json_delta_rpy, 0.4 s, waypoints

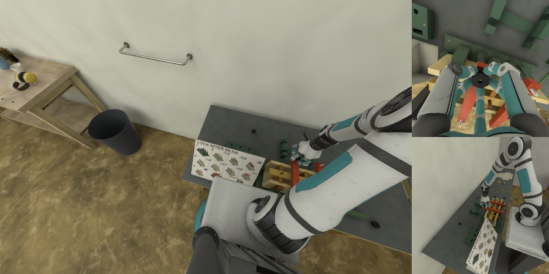R 442 -208 208, -1 1 -100, -58 -81 0, 29, tips 0 -22 146, 22 -7 146, 14 18 146, -13 18 146, -21 -6 146. Base. Camera 6 205 950, 48 14 -86, 29 -96 0

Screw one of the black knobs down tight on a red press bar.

{"arm": {"position": {"x": 0.0, "y": -0.2, "z": 1.2}, "rotation": {"roll": -1.0, "pitch": 0.2, "yaw": -49.3}, "grip": 0.11, "thumb": {"thumb_x": 0.0, "thumb_y": -1.1, "thumb_z": 0.0}, "index": {"index_x": 0.7, "index_y": 0.0, "index_z": 0.6}, "middle": {"middle_x": 0.5, "middle_y": 0.2, "middle_z": 0.6}, "ring": {"ring_x": -0.2, "ring_y": -0.3, "ring_z": -0.3}, "little": {"little_x": -0.8, "little_y": -0.1, "little_z": 0.7}}, "base": {"forward": 0.0, "left": -0.1, "turn_left": 0.0}}
